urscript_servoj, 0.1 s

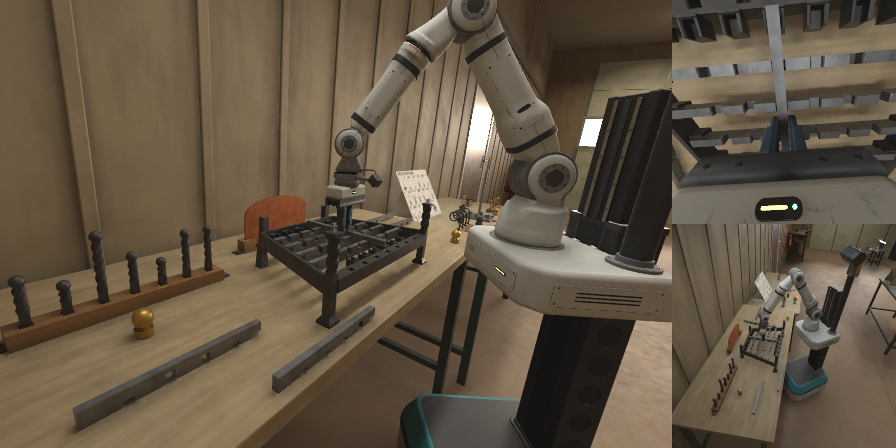R joints 4 29 118 0 33 -148, 518 -35 99, -1 0 -100, 59 80 0, 12. Torso joints 511. Base. Camera 547 759 329, -1 -97 -26, -100 -1 7
servoj([0.0762, 0.5069, 2.0588, -0.0015, 0.5827, -2.5812])
rq_move(228)
set_torso([0.511])
set_base([0.000, 0.000, 0.0000])

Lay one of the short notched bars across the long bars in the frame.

servoj([0.0769, 0.5159, 2.0572, -0.0010, 0.5731, -2.5830])
rq_move(255)
